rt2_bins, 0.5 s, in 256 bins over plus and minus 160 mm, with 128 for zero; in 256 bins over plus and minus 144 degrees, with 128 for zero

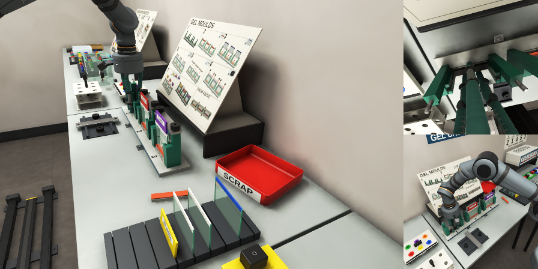R 583 255 34, 0 0 -100, 50 -87 0, 25. Base. Camera 410 -656 399, 40 79 -47, 90 -44 2

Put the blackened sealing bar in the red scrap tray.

0 128 128 137 128 128 128 225 128 128 128
